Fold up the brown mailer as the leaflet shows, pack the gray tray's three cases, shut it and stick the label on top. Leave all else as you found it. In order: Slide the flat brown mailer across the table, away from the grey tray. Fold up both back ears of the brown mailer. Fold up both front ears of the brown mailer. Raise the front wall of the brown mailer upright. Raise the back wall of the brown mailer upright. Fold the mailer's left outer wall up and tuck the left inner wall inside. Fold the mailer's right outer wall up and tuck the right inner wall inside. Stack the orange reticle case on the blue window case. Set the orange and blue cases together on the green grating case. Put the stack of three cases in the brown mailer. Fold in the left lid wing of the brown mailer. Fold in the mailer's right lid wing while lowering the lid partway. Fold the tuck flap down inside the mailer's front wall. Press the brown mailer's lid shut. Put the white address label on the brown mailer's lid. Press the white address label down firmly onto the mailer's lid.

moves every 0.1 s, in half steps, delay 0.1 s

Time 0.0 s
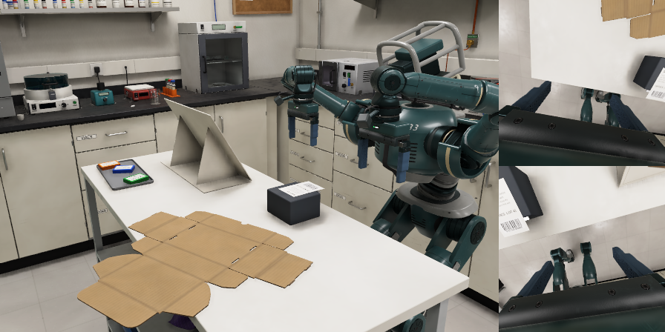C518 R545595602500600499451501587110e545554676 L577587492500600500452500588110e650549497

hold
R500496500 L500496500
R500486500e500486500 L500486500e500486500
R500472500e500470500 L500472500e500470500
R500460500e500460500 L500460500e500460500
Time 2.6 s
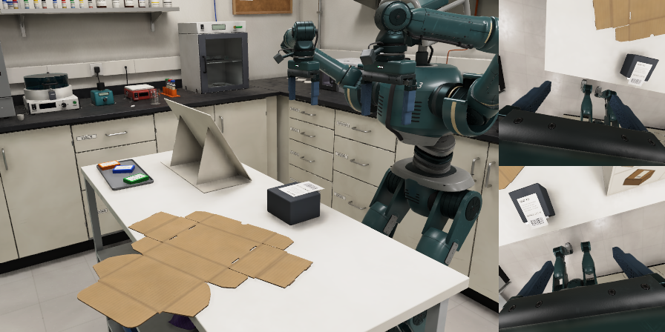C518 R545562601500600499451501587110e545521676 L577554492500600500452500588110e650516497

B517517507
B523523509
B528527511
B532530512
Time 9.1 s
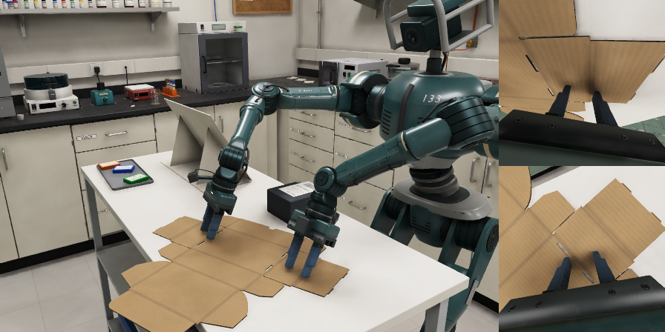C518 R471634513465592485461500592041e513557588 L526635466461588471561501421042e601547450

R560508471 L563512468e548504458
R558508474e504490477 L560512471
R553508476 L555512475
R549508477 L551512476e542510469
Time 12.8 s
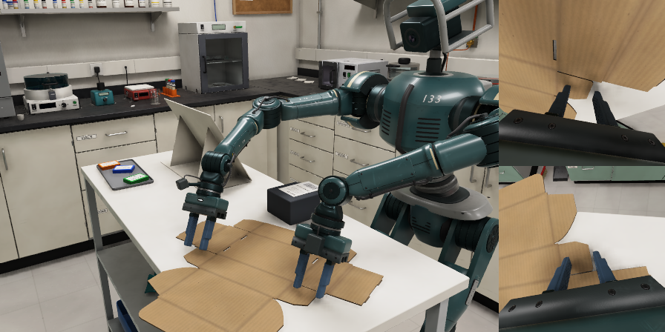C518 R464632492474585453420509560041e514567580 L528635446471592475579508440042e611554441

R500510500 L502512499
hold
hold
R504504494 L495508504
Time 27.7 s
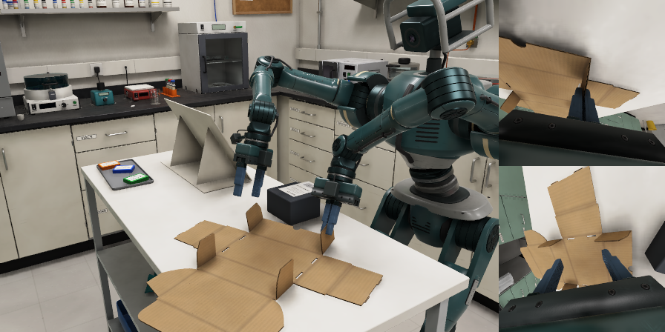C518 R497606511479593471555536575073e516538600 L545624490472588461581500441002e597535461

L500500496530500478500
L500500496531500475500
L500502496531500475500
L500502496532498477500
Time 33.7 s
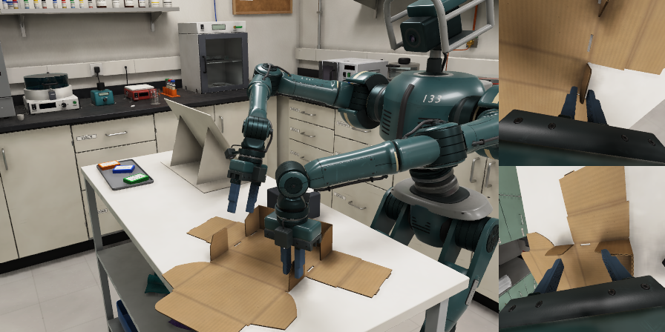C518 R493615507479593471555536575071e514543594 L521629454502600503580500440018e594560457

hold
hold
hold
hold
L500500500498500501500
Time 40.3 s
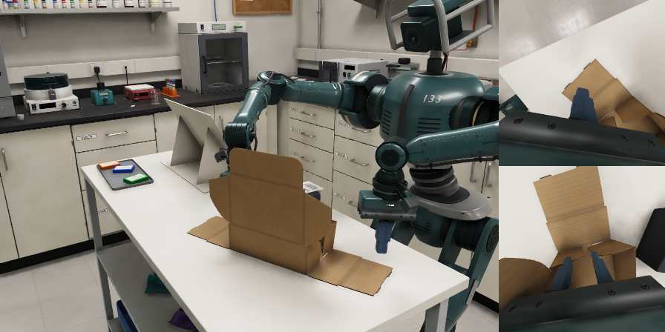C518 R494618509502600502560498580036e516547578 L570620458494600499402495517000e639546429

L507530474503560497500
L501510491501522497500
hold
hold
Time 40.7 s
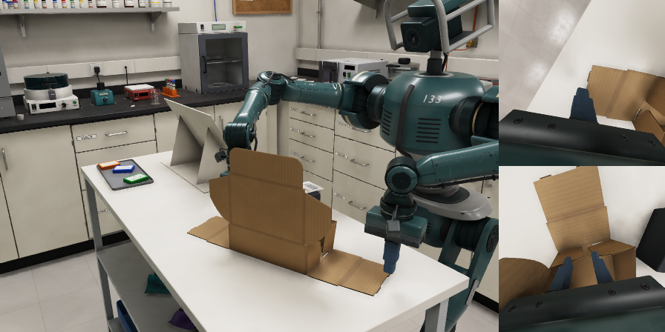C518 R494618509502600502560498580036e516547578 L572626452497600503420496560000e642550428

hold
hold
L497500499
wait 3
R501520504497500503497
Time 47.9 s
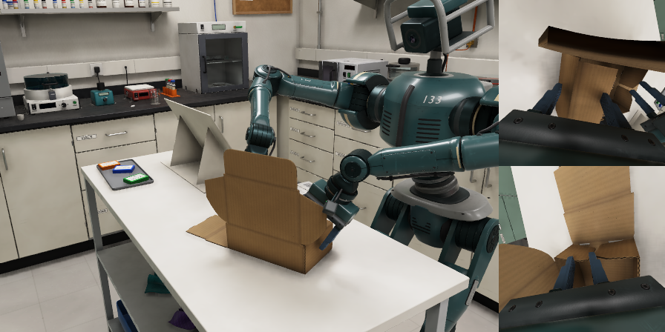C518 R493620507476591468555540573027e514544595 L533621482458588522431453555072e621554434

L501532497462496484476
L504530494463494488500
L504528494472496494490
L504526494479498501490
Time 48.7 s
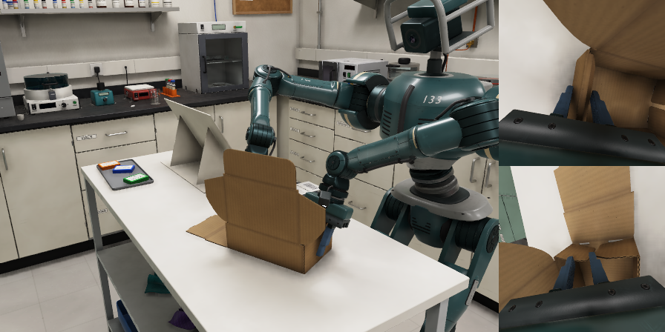C518 R494620507476592468555540573027e514544595 L535631481468592480422486561030e606547446

L503508497482496486490
L508508493489498489490
L511510489496500495490
L513510489
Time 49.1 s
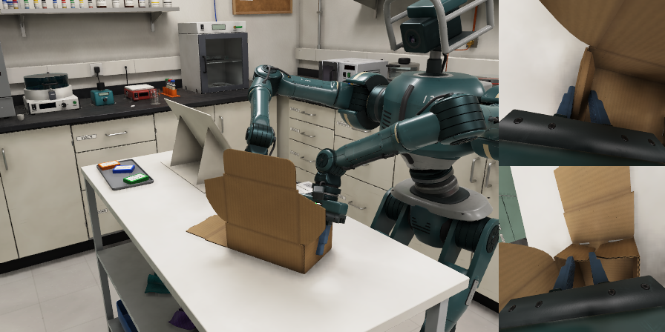C518 R493620507476592468555540573027e514544595 L536631481474591469419498559026e599546453

L511510489497500493490
L509510490497500493490
L508510493497500493490
L508510493
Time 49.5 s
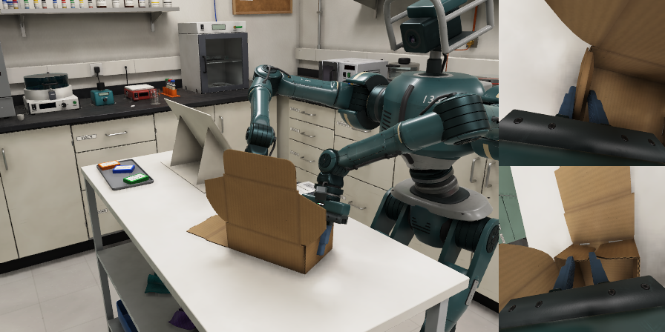C518 R494620507476592468555540573027e514544595 L536631480474591469420497559023e600546452

hold
hold
L508508493
L508504493
hold
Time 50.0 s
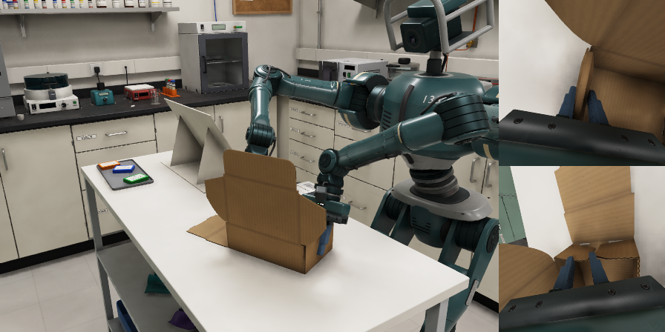C518 R494620507476592468555540573027e514544595 L536631480474591469420497559022e600546452

L506504493498500494490
L504504494498500494490
L502504495498498494491
L502506495499500496492
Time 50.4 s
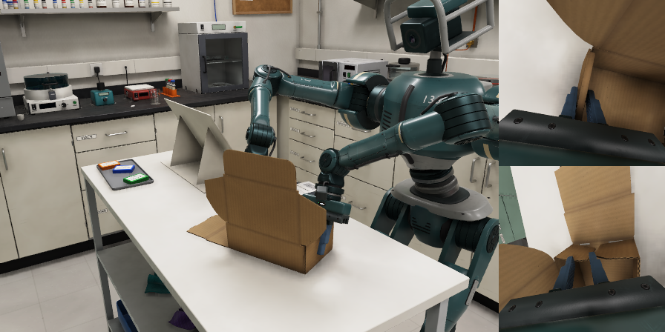C518 R494620507476592468555540573028e514544595 L537630480475592469420498559016e601546452

L501506497499500496492
L501506497499500496493
L497506499499500498495
L497506499499500498495
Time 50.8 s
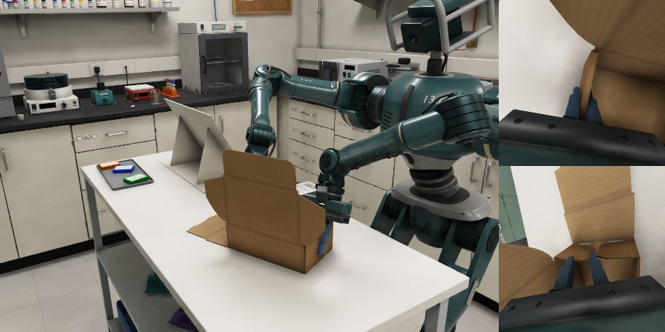C518 R494620507476592468555540573028e514544595 L538630479475591468419499559010e601546452

hold
L497508499499500498508
L497522499
L497540499
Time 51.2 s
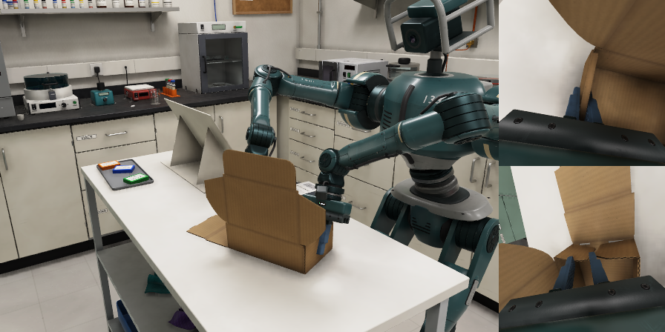C518 R494620507476592468555540573028e514544595 L538631479476591468419500559009e600545452

L498542501e489518506
L498536501e491514505
L497530499e494516502
L499532498e494518502
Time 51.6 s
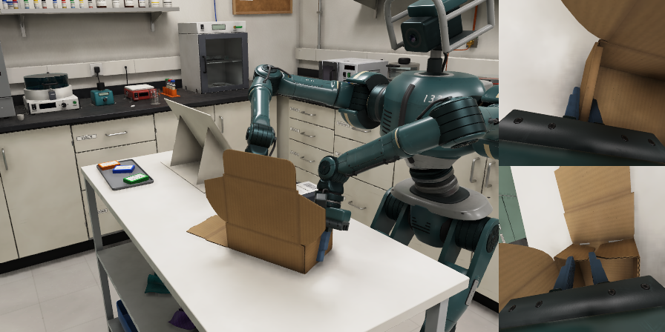C518 R494620507476592468555540573027e514544595 L537635479476592468420500559010e599548453

Le493514505
hold
hold
hold
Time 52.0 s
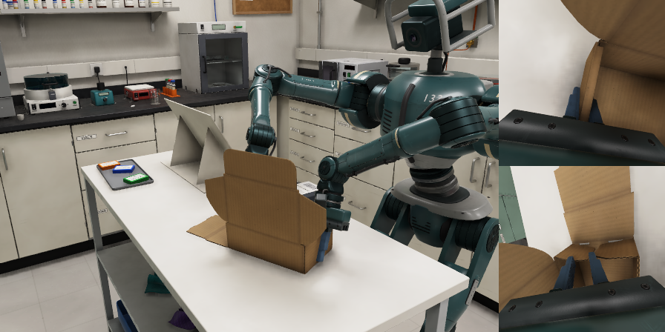C518 R494620507476591468555540573027e514544595 L537635479476592468419500559010e599548453

hold
R497516503 L499518498500500500492
R497512503 L499506498
R497500503 L497496499
R498484505 L497488499499500498500
R499462503 L499486498
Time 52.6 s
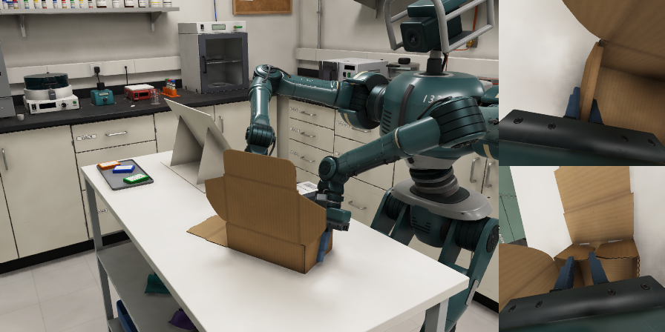C518 R493620508476592469555539574027e514544595 L537635479476592468420499559009e599547453

R499448503502496499497
R493462515511474494500 L507498495501502502500
R488482530522452490500 L516502485501504502500
R496490536525444486500 L526502473500508500500
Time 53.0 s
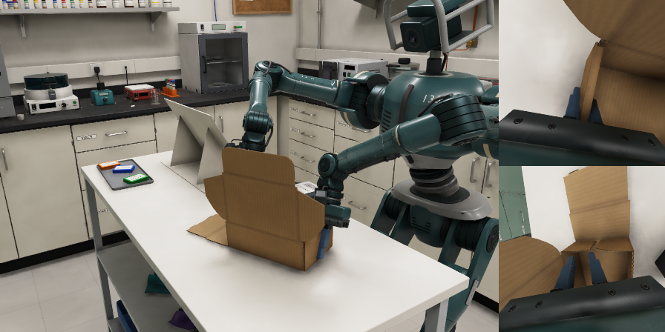C518 R493611509481594471550535579025e515541598 L538633479476592468420500560009e600546452

R512490532525444486495 L535500463502510499500
R521494528524446489500 L542500458502512499500
R523500528522444492494e500498483 L543500456500512500500
R517516528517442494500e500500489 L541502457500512500500
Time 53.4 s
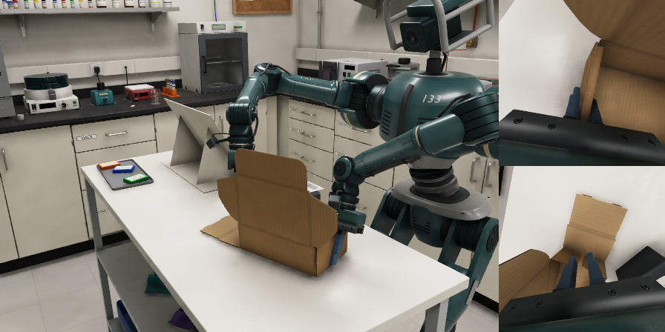C518 R494609517500599484514515598020e514543597 L545633471474592470425500566009e608544445

R508530527510440498494e497512497 L538500460500510500500
R490544530505438502500 L528500472500508500500
R472554534502434506497 L519502482500506500500e529508481
R456558536500432506500 L507512491
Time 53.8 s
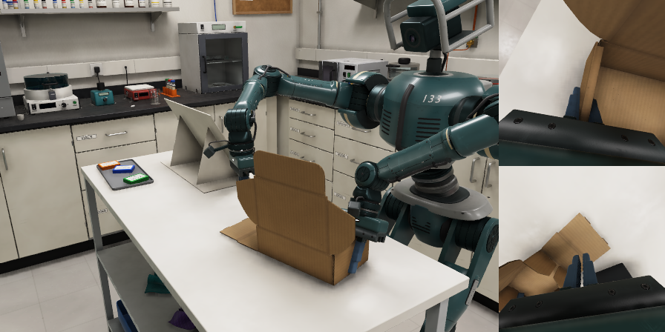C518 R496615523505600495469506595006e514545596 L553633463472592472430500572009e619543438

R450554536500434504500 L503520497
R466534523499458503500 L500514500
hold
R500500500501498502500
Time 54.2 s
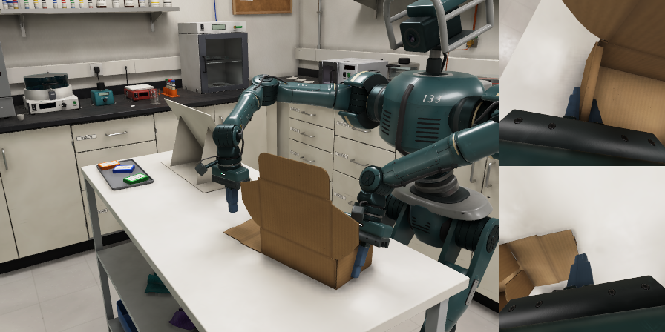C518 R487625530504600497432505573000e513552599 L554635462471591472431500572009e620545436

R499500498
R500506500 L502508499
R503528501
R503548503
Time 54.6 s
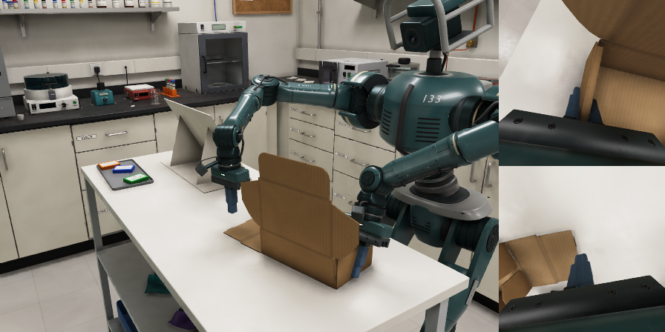C518 R487626530503600497431504572000e513552599 L554635462470591472431500572009e620545436

R503546503
R501536502
R500524500
R500518500
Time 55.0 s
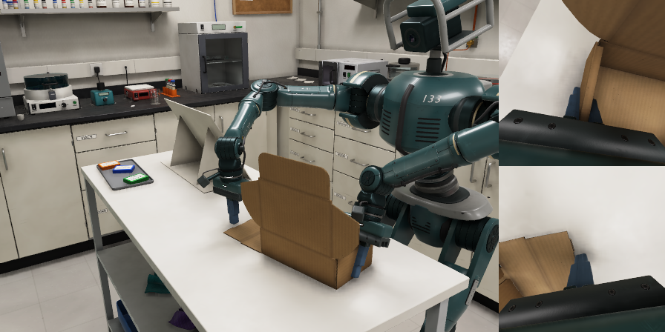C518 R487635530503600497431504572000e512556598 L554635462470591472431500572009e620545436

hold
R500510500
hold
hold
R505506496
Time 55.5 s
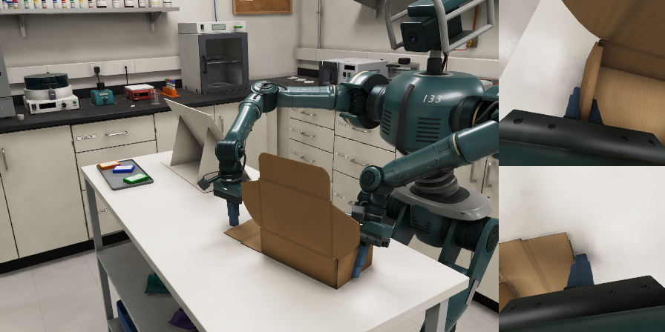C518 R487636530502600497431504572000e512557598 L554635462471592472431500572009e620545436

R510502492
R513502489
R513500489
R510496492499500498500
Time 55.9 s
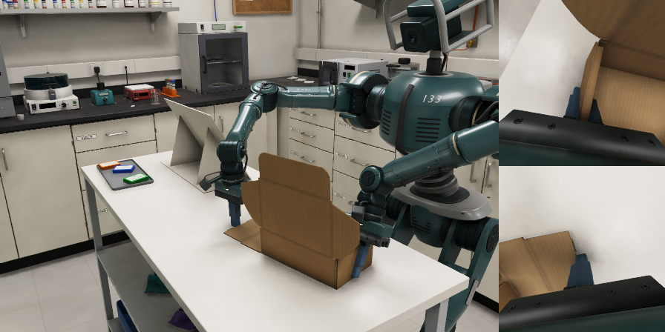C518 R488636530502600497431503573000e512557597 L554635462471592472431500572009e620545436

R507492491497500497500
R507486491493500492500
R507480491489500489500
R509476490486500486500e501492515
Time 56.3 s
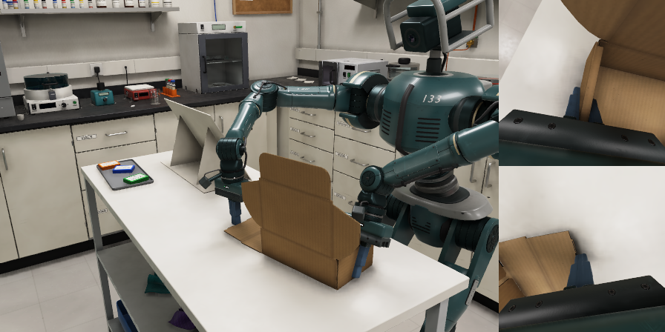C518 R489634529505600495432507573000e512557598 L555635462471592472431500573009e621545436

R510472488483500483500e503494518
R511468485481500484500e501502521
R513462484481500484500
R518460480484498485500
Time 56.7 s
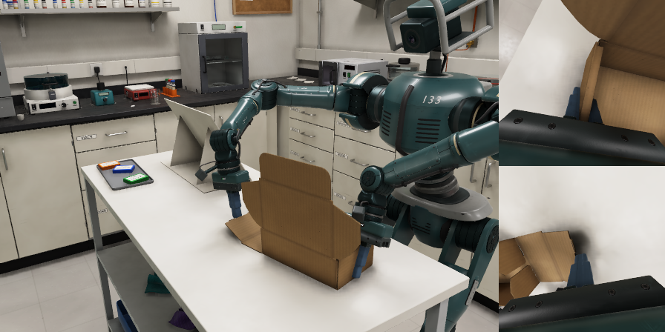C518 R490627528515597483433523571000e513556603 L555635461471592472431500572009e621545436

R521462477489498487500
R524468474492500490500
R525478471
R524496474497500497500
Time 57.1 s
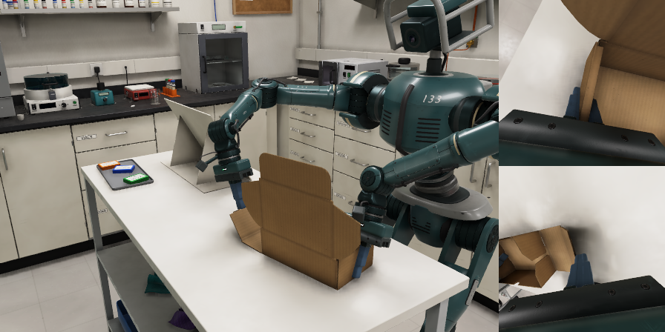C518 R494620524523594476435533569000e513555604 L555635461471592472431500572009e621545436

R521512477
R516526481493500494500
R517538483489498487500
R515526484488498485500
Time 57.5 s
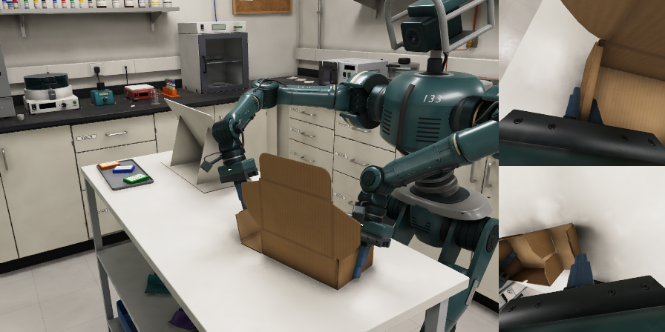C518 R498621520526593472436538567000e513556603 L555635462471592472431500572009e620545436

R511480483487500488500
R516458481
R519452478497502499512
R521454475501500502500e501466485
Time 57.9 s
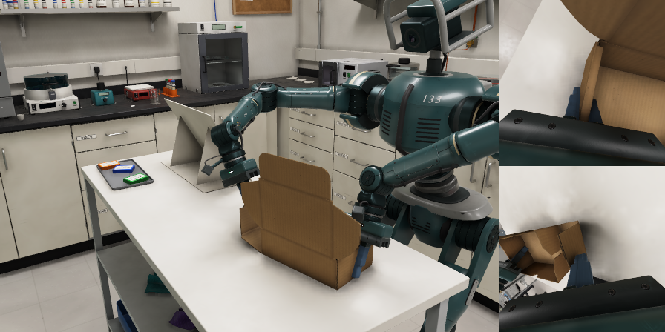C518 R502617516532588466439547564000e513558603 L554635462471592472431500572009e621545436

R521462475506500504526e501468480
R522468474507500506500e500478477
R524476472507500506521e502480476
R528484468507500506500e503478467
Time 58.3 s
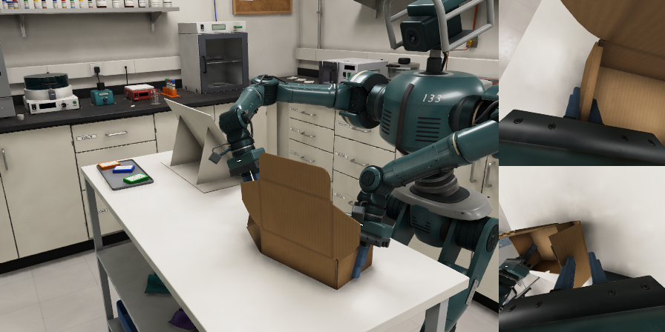C518 R507609511529591469438542566030e513552599 L554635462471592472431500572009e620545436

R533490464507500506518
R535502461504500505500
R533514462503500501515
R525530471496500495500
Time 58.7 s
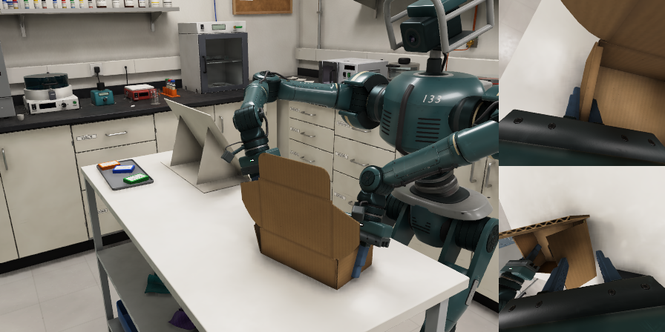C518 R514608503525593473436537567056e513549592 L554635462471592472431500572009e620545436

R518536480488500490500
R507526491490500491500
R501510497
hold
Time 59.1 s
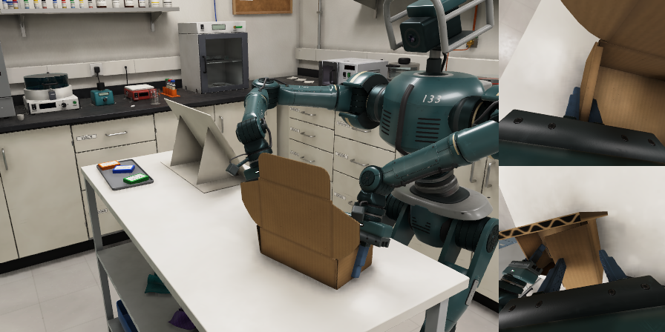C518 R518613499530590468438544565063e513553590 L554635462471592472431500572009e620545436

hold
hold
R507520491490500495510
R515536484483500494500
R514542486489500506500
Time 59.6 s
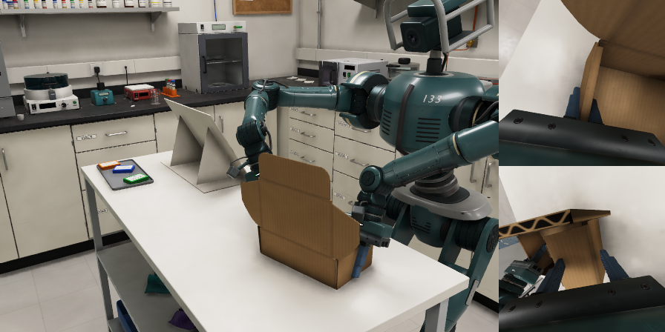C518 R519616498532587464439548563071e513555591 L554635462471592472431500572009e620545436

R507538491498500524482
R501532497506502534500e504466481
R497530503510504539471
R494528507509506535500
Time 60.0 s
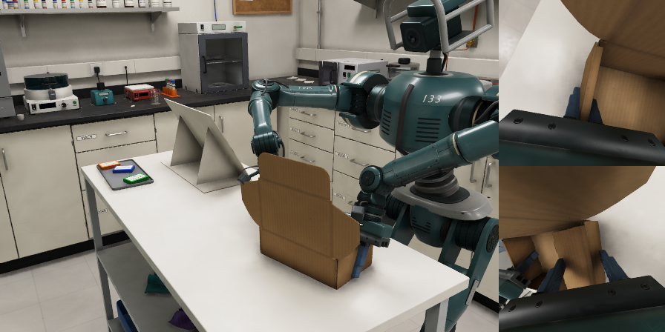C518 R520623496515592463432536564060e513554590 L554635462471592473431500572009e620545436

R494524507504504528479
R494522507497502520500
R496520506493502515492
R499522503501510521500
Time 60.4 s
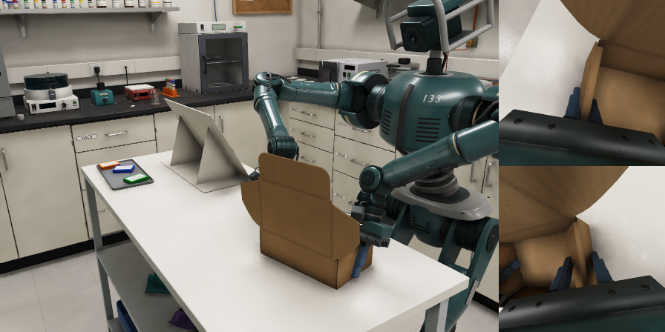C518 R518628498494593464428521566032e514549587 L554635462471592472431500572009e620545436

R500520500510516526493
R498510501512512525500
R497508503512504519490
R494508507508500510490
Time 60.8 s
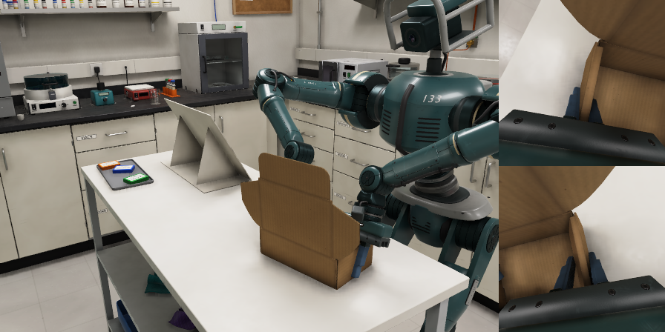C518 R518630499474592470431504573026e515546580 L554635462471592472431500572009e620545436

R491508510506500504490
R490508512
R489508511505500502500
R491508510505500502490
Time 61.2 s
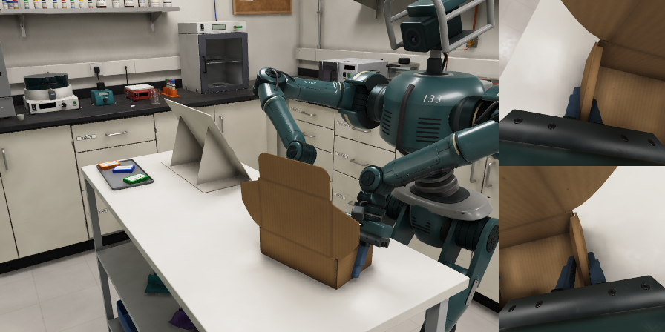C518 R518630499472591470431503572023e516545580 L554635462471592473431499572009e620545436

R490510508505502502490
R492510507505502502490
R492510507506502504490
R492510507506500504490
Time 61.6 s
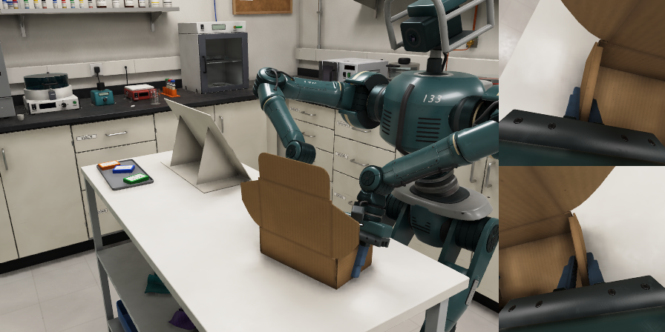C518 R517630500472591470431503572019e516545580 L554635462471592473431500573009e620545436

hold
R493510505505500502492
R495510504504502500493
R496510501504502500494
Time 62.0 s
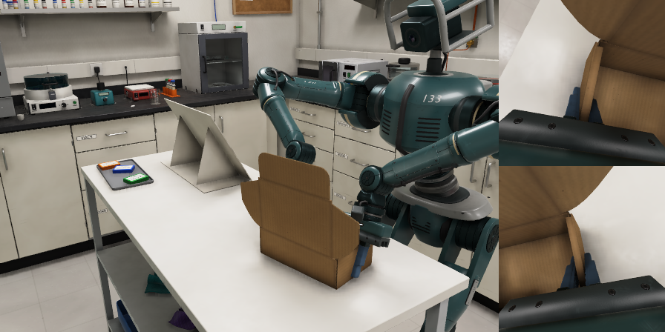C518 R517630500471591471431501572010e516545580 L554635462471592473431500573009e620545436

R498510501504500499495
R498510501502500499495
R498508501
R499506498
R499502498
hold
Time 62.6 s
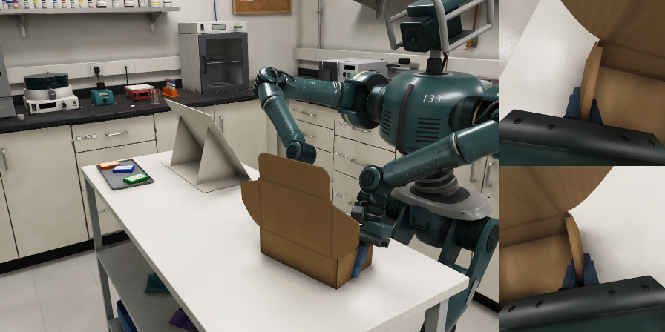C518 R516630500470591472431500572009e516545580 L554635462471592473431500572009e620545436

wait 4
R500520500501500497508
R500536500
R500542500
R500538500
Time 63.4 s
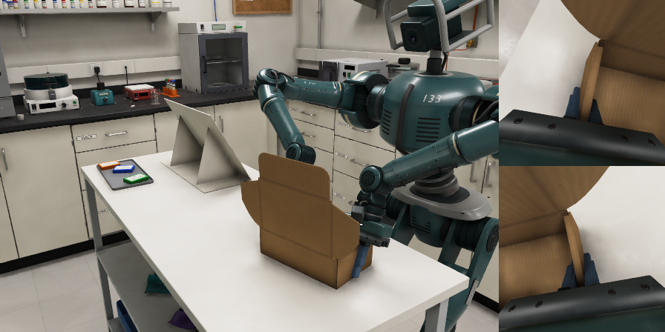C518 R516632500471592472431500572010e516546579 L554635462471592473431500572009e620545436

R500532500
R500530500
hold
hold
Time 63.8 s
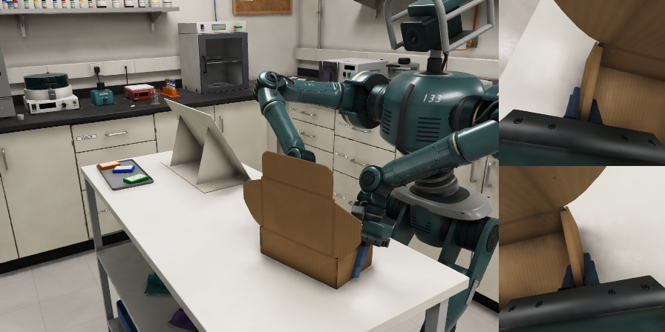C518 R516634500471592472431500572010e515548579 L554635462471592473431500572009e620545436

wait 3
R500506500500500500514 L501496502500500500515
R501486497e504484499 L502486506
R501482497 L502484506
R499480498502500499506 L501484502501500497504
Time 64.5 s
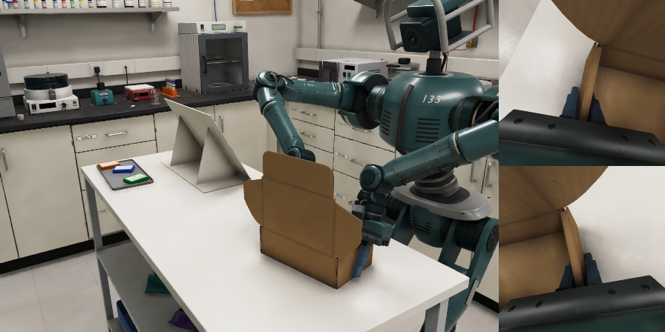C518 R517633500471592473431500572019e516547579 L555634462471592473431500572020e621544436

R494450500511502489500 L499448496510498488500
R489410500519504478503 L499406492521496477504
R492396514524516467500 L515392494535482474500
R496404529523532459506 L531398492544468475504
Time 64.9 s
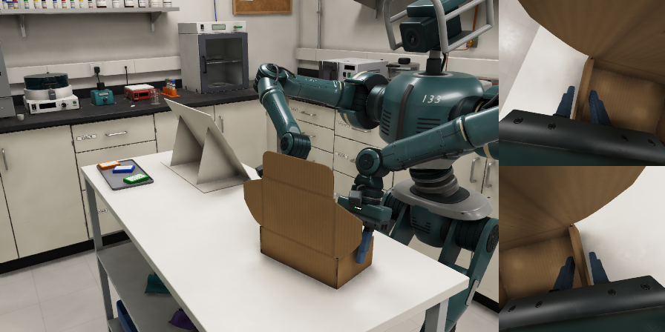C518 R516622500479596480432500573028e517541580 L555622462480596480430500571028e624538436

R488430543516550462500 L540416466542470480500
R474456555511564472507 L541432433536480488500
R458480563507572485500 L533450406530492495500
R447494563502574495507e498490552 L520470394523502500505
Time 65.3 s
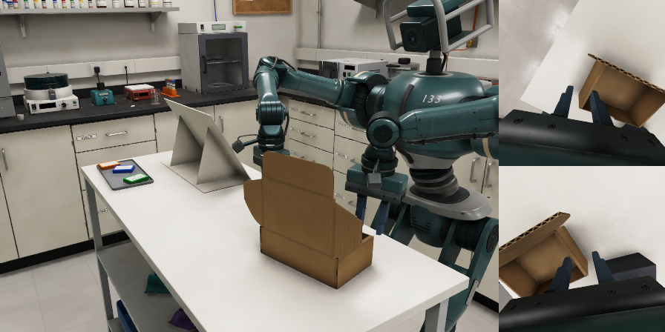C518 R512605509502600495463505593041e517537585 L563603454495600508417491555032e638537432

R441502565502576499500 L497494390520506501500
R441502565503574501508 L478514391520508501503
R448502556503566501500 L467524406517506500500
R456502547502556499500 L464526422513506501500
